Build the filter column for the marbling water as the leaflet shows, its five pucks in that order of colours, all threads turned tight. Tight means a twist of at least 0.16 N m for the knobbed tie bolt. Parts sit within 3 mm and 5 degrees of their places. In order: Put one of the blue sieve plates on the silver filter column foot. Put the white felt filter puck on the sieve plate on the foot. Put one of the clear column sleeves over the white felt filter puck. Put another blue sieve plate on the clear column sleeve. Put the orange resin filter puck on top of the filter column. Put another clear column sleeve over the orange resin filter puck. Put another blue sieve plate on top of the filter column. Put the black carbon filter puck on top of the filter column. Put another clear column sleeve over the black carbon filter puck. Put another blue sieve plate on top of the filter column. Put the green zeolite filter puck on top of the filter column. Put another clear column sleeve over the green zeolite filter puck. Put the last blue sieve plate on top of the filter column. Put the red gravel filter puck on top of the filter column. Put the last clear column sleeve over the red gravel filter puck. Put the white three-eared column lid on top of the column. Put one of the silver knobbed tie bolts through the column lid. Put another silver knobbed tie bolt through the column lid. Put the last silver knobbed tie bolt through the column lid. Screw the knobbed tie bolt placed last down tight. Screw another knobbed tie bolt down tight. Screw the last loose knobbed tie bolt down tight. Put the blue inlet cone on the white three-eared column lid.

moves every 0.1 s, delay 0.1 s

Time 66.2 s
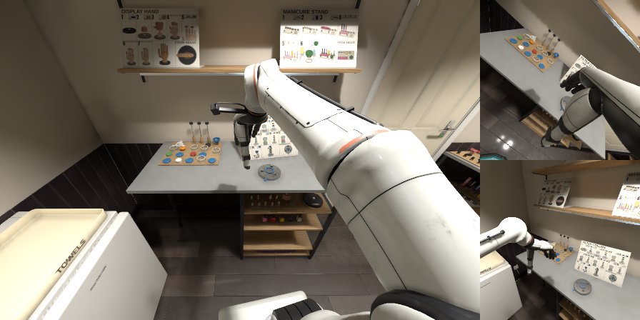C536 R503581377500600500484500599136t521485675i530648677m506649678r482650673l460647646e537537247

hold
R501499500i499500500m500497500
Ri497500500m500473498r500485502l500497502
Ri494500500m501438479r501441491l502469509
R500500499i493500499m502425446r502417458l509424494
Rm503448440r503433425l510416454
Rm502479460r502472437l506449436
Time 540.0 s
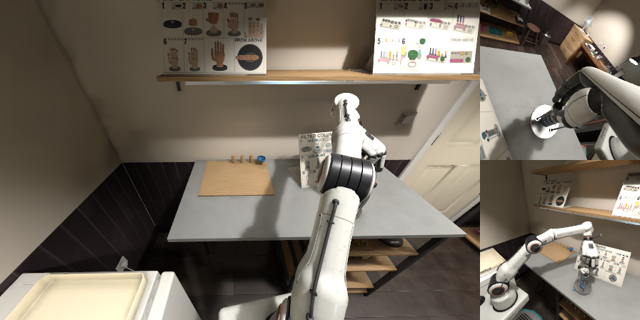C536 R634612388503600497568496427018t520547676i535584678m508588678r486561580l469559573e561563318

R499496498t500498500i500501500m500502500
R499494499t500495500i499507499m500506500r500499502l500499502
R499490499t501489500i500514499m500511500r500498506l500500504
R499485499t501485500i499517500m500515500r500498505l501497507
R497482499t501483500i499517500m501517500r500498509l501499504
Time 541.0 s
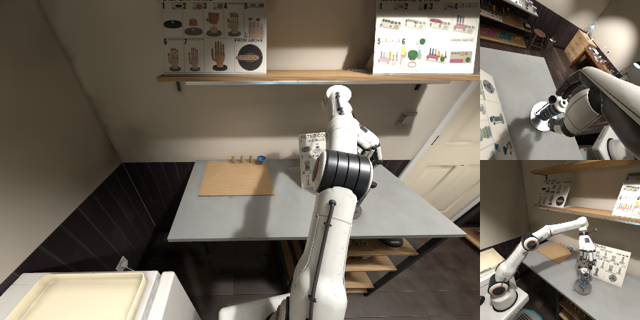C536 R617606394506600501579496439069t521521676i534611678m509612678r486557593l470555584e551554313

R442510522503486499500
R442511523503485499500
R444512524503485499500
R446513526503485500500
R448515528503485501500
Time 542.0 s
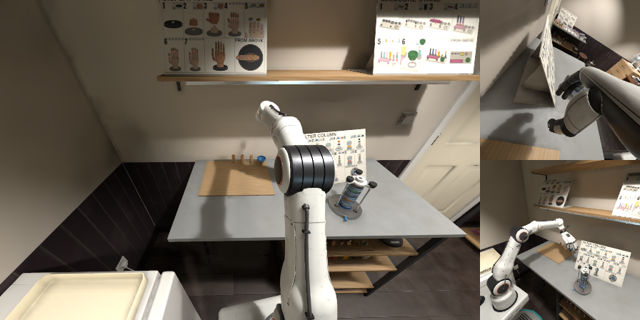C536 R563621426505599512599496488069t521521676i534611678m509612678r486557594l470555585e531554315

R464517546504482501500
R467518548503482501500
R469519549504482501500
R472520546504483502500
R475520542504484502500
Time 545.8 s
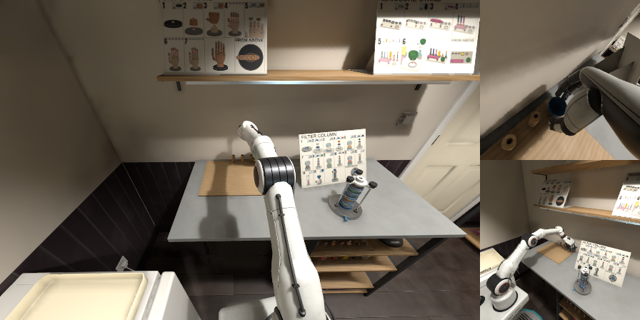C536 R536648464495598519593498538058t521526676i534606678m509606678r486557594l470555585e525573333

Rt500503500i500496500m500495500
Rt500504500i500496500m500499500
Rt500499500i500496500
Rt500502500i499500500m500498499
Rt501507499i499499500m500495499r500500497l500501498
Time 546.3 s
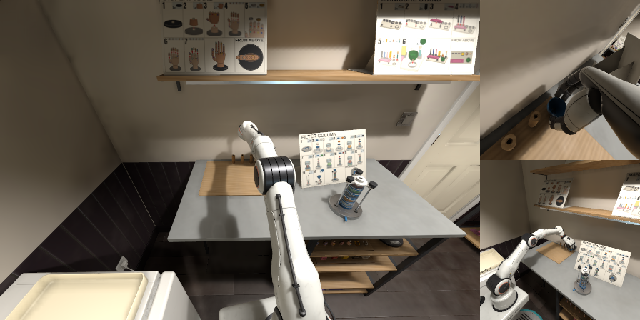C536 R536648464495598519593497538053t521528677i533602678m509602678r486557594l470555585e525573333

Rt501513498i499497499m500494498r500500496l501500496
Ri500495499r500500496l501501496
R500497499t501512498i500494499m500493498r500500496l501501496
R500494499r500500496l501501496
R501489499r500501496l500501497
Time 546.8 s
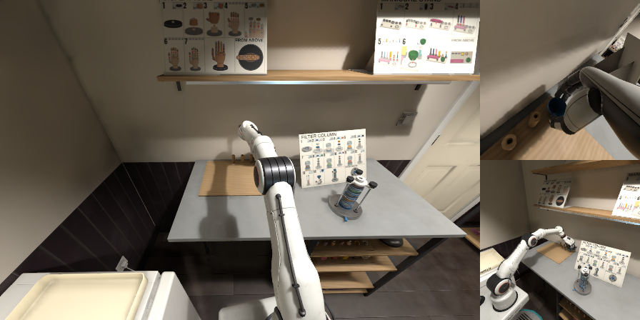C536 R536647464495598519593498538049t522530676i534601678m509601677r486557587l470557579e524573333

R501483499r500501496l500501497
R504479493500499500500t500512498r499501496l500501497
R509478485500496500500
R517477474500493500500r499501497l500501497
R523477465500492500500
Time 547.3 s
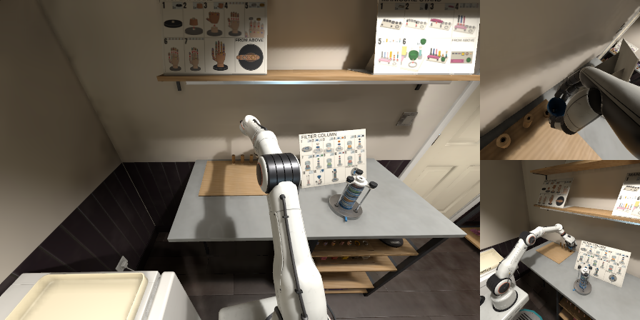C536 R540637459494598519590497543049t521530676i534600678m509601677r486558582l469558574e527563325

R527478459500492501500
R528479457499491501500r500502499l500501499
R529479457499491500500
R529480459499492500500
R529481460499492500500
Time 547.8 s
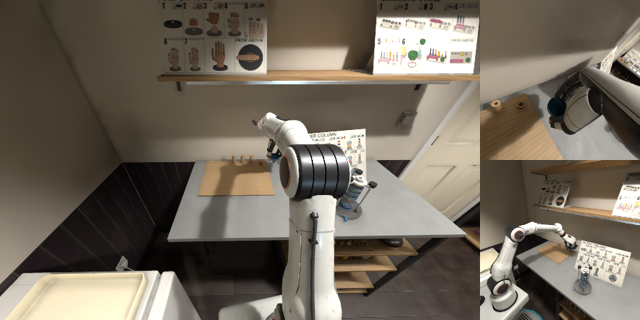C536 R556625434490598518581497559049t521530676i534600678m509601677r486560580l469560572e535545300

R531480460499491500500
R532480461499491500500
R535481462499490500500
R536482464499490500500
R538482465499490500500
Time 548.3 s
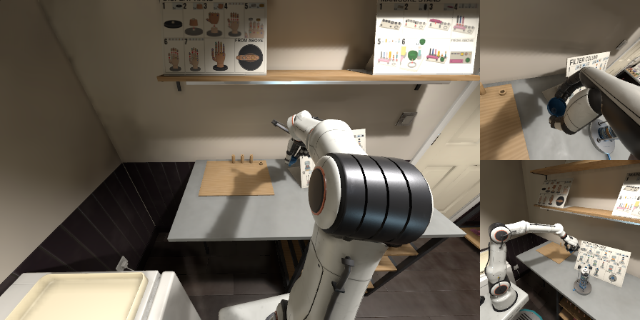C536 R572616416487598516570497572049t521530676i534600678m509601677r486560580l469560572e538538279

R539482467500490500500
R541483468500490500500
R541484469499490500500
R542484470499490500500
R542484471499489500500
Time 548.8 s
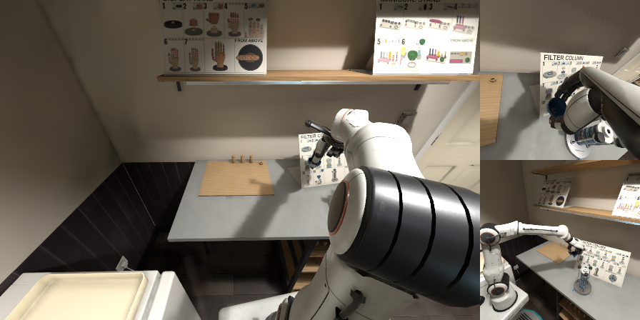C536 R594607399484598513555497584049t521530676i534600678m509601677r486560580l469560572e539536271

R544484471499489500500
R543485473499490500500
R545486473499490499500
R544487474499490500500
R543489475499490500500
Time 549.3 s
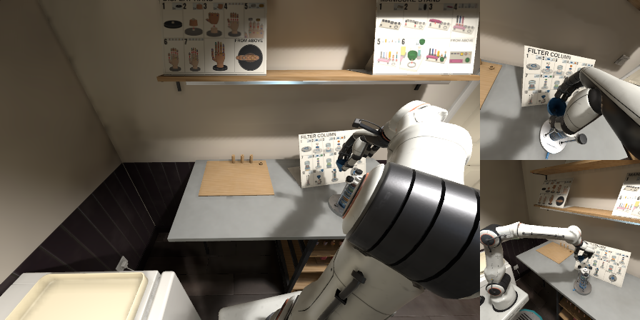C536 R620598383482598510535497594049t521530676i534600678m509601677r486560580l469560572e546538274

R537494478499491500500
R526501484500493500500
R515504491500496500500
R506503496499498500500
R501500498
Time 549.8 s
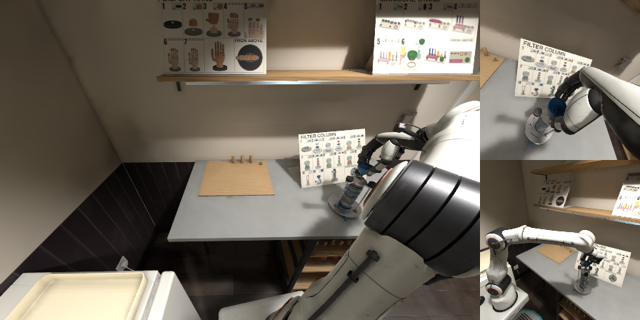C536 R630598377481598508526497596049t521530676i534600678m509601677r486560580l469560572e555540277

R499500499
hold
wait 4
R498499500
hold
hold
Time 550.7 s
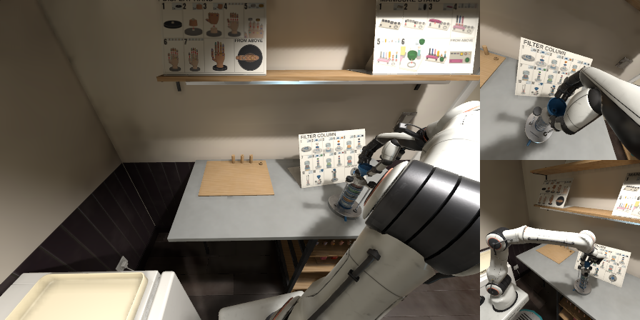C536 R630598377481598507526498597049t521530676i534600678m509601677r486560580l469560572e555540277

hold
R499503499501500502500
R499506499502500504500
R499507499501500504500
R499505499
R499503499
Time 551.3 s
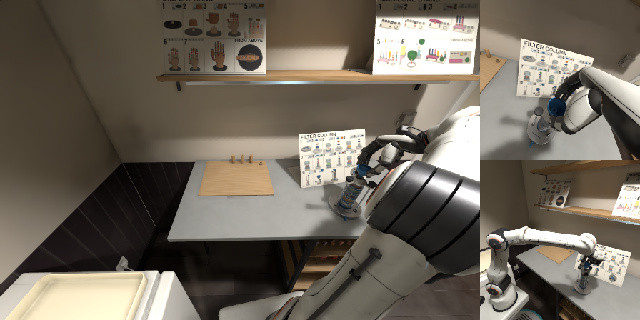C536 R630601377477597509526498597049t521530676i534600678m509601677r486560580l469560572e556541278

R499502499
hold
hold
R499503499
R499505499
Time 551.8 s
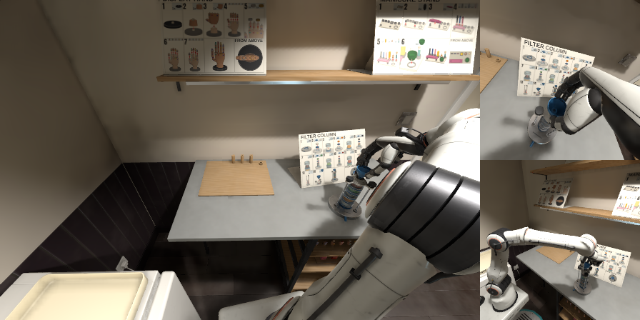C536 R630602377477597509526497596049t521530676i534600678m509601677r486560580l469560572e556541278

R499506500
R499504499
R499502499
R499501499
Rt502511498i499494499m499494499r500501499
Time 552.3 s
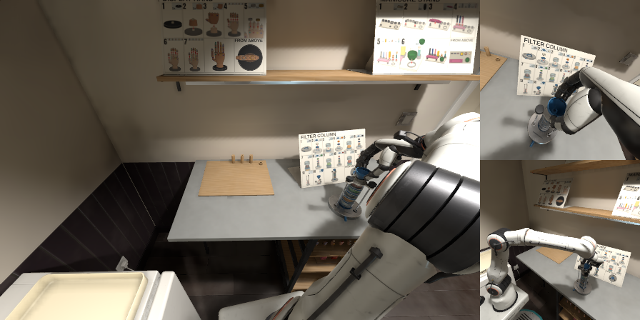C536 R630604377477597509526497596049t521531676i534600678m509601677r486560580l469560572e557541278

hold
hold
Rt500506499i500497499m500497499
R498499499t499500500i501500500m501500500
Rt500499500i500501500m500501500
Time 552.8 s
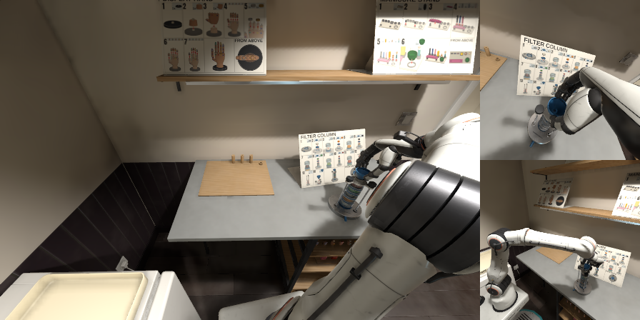C536 R630604377477597509526497596050t521530676i534601678m509602678r486561579l469560572e557541278

R499497499t500498500i500501500m500501500
R499494499t500498500i500502500m500502500
R499490500t500498500i500503500m500502500
R499484500t500492500i500509500m500509500r500498505l501498505
R498481498500500499500t500491500i500511500m500511500l500498504
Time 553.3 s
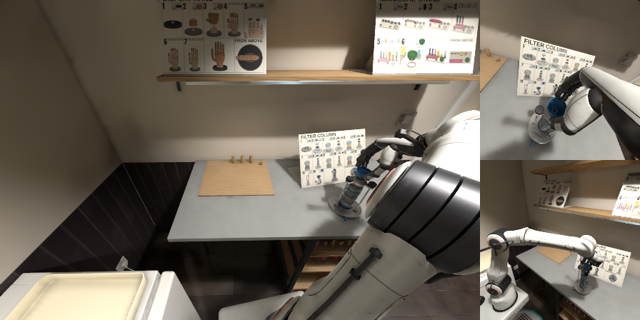C536 R630601377477597509526498596057t521527676i534605678m509605678r486561580l469560572e556541278

R493483491499500497500m500508500r500496506l501497508
R486486483498500495500r500498507l500499505
R478490473497500493500r500499506l500501504
R471493464497500492500r500501505l501500502
R468494460497499492500r500500503l501500502
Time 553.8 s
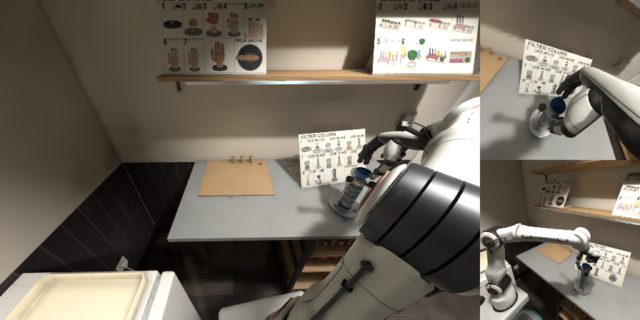C536 R623594368485599506526498596075t521519676i534615678m509615678r486557590l469557581e542537268

R468495459497499493500r500500503
R470495462496500494500l500499502
R474496466496500494500
R481497475497499496500
R488498484497499498500
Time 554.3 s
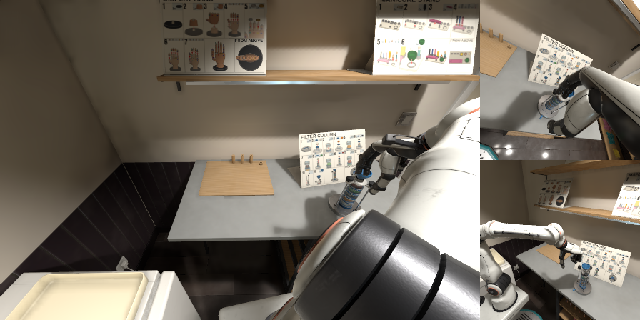C536 R609592348499600502526498596075t521518676i534615678m509615678r486557594l469556584e521537253

R494499492
R498499497
hold
hold
R499500500
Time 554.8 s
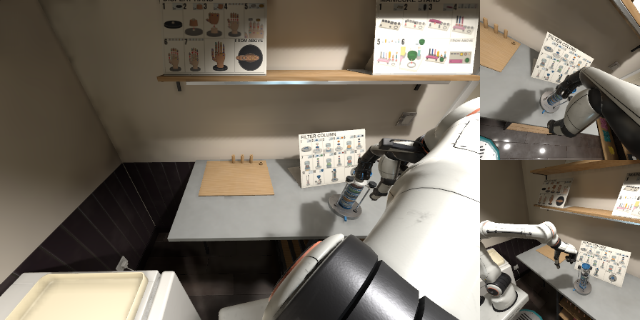C536 R606592344500600500526500597075t521518676i534615678m509615678r486557594l469556584e519538252

hold
hold
hold
hold
hold
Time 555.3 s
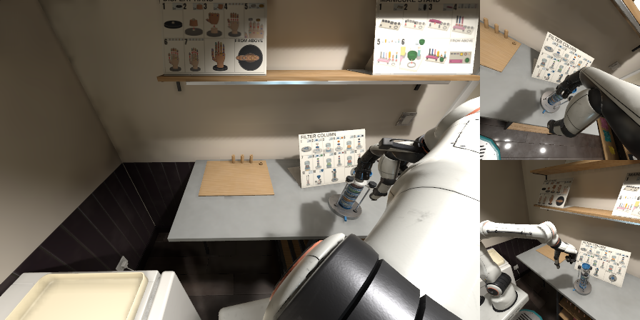C536 R606592344500600500526500597075t521518676i534615678m509615678r486557594l469556584e519538252

hold
hold
hold
hold
hold
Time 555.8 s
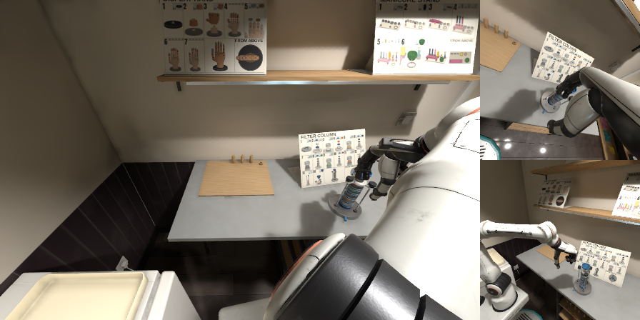C536 R606592344500600500526500597075t521518676i534615678m509615678r486557594l469556584e519538252

done
